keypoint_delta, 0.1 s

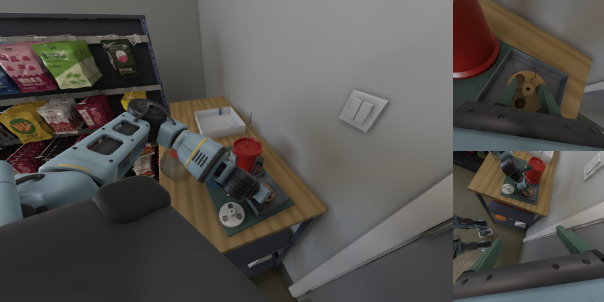R 288 156 -36, -15 78 61, 66 -38 65, 110. L 141 488 352, 51 74 43, 65 0 -76, 43. Base. Head 39 40. Camera 1371, 0 64 77, 100 0 0

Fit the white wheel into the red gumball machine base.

R500500500 L497483500505500493499500503 B500500500 E499500
